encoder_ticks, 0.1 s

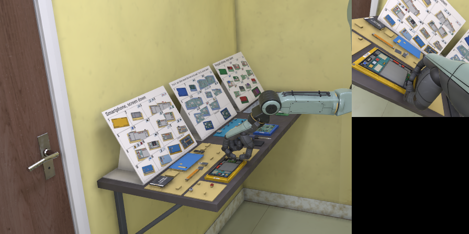R joints -31 -12 107 -22 -65 38, 458 167 23, 0 1 -100, 100 -5 0, 4, tips 22 39 128, 24 71 130, 8 53 77, -13 51 69. Torso joints 770. Base. Camera -142 1501 649, 52 -80 -29, -85 -52 -9
1695,1912,3269,1802,1312,2481,4,22,39,128,24,71,130,8,53,77,-13,51,69,770,0,0,2048

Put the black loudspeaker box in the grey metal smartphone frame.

1698,1908,3269,1801,1315,2480,0,23,43,126,25,67,129,8,53,78,-13,50,69,770,0,0,2048
